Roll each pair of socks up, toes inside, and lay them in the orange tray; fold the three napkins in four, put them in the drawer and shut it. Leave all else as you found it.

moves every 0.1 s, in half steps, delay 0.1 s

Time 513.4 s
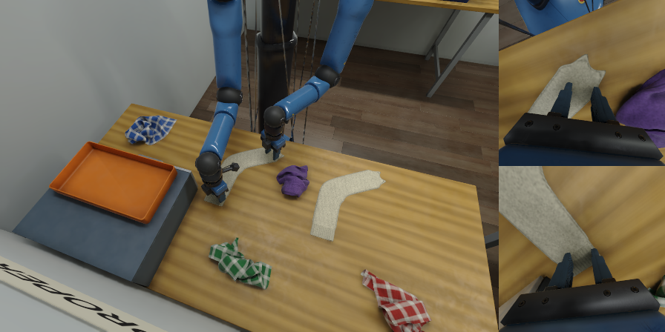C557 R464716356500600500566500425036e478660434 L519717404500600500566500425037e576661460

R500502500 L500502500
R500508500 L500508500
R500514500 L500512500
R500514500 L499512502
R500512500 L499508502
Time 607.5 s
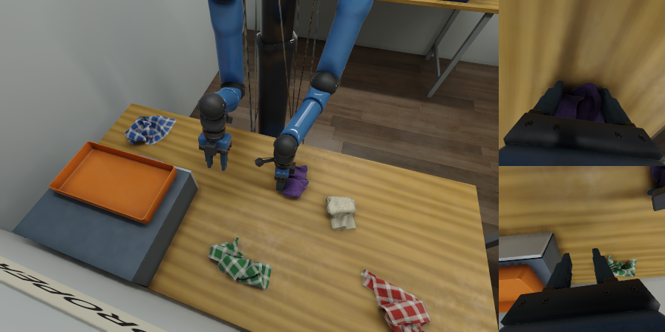C557 R468677365493597475597500475040e480663447 L526719373500600500518500598064e568655441

L501502502500500500495
hold
L499502502502500499494
hold
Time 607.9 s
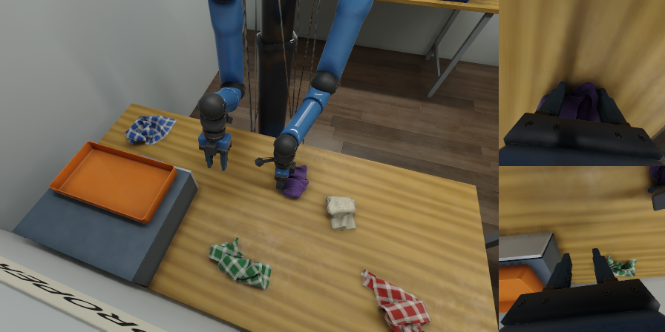C557 R468677365493597475597500475040e480663447 L526719373500600500518500598053e568655441

L502502501500500500494
hold
L501502502502500501494
hold
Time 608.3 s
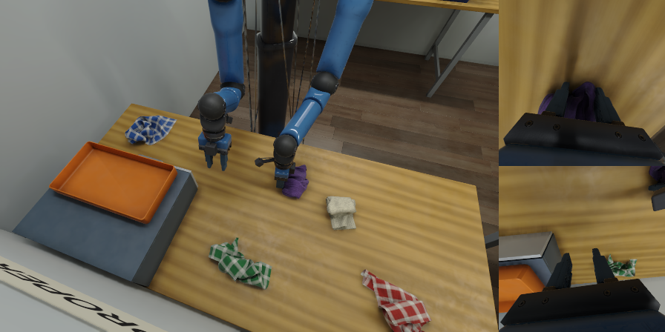C557 R468677365493597475597500475040e480663447 L526719373500600500518500598042e568655441

L499504502500500500494
hold
L501502502502500501494
hold
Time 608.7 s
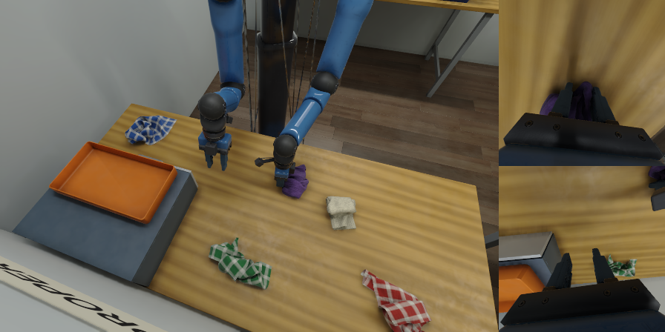C557 R468677365493597475597500475040e480663447 L526719373500600500518500598030e568655441

L502502501502500501494
hold
hold
L499504502
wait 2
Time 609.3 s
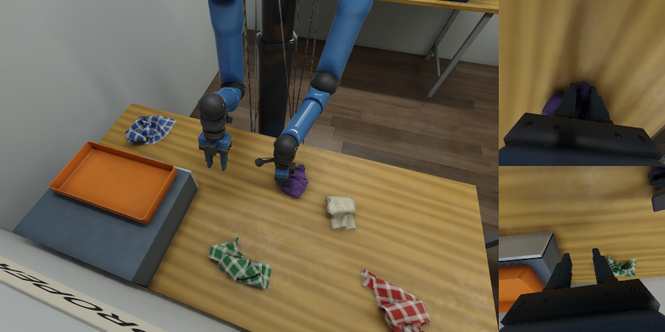C557 R468677365493597475597500475040e480663447 L526719373500600500518500598024e568655440

L501502502
hold
hold
L502504501
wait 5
R500500500 L499502502
